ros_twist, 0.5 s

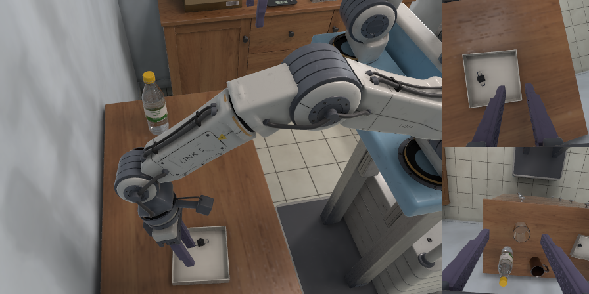R 549 -219 383, 0 0 -100, 0 100 0, 80. L 778 226 133, -24 18 -96, 15 98 14, 30. Camera 767 491 813, -12 -60 -79, -98 19 1

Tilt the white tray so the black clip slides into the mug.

right_twist: {linear: {x: 0.000, y: 0.000, z: 0.000}, angular: {x: 0.00, y: 0.00, z: 0.00}}
right_gripper: {position: 0.080}
left_twist: {linear: {x: -0.013, y: 0.024, z: -0.086}, angular: {x: -0.16, y: 0.11, z: 0.04}}
left_gripper: {position: 0.030}
